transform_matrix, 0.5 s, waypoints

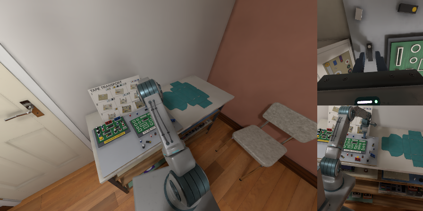R 698 40 44, 0 0 -100, -95 -31 0, 26. Base. Camera 3 128 727, 70 -20 -69, -27 -96 0
matrix: 0.310 -0.951 -0.003 0.698 -0.951 -0.310 0.001 0.040 -0.002 0.003 -1.000 0.044; gripper: 0.026
base: 0.000 0.000 0.000

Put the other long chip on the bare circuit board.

matrix: 0.309 -0.951 -0.003 0.698 -0.951 -0.309 0.002 0.040 -0.002 0.002 -1.000 0.027; gripper: 0.000
base: 0.000 0.000 0.001
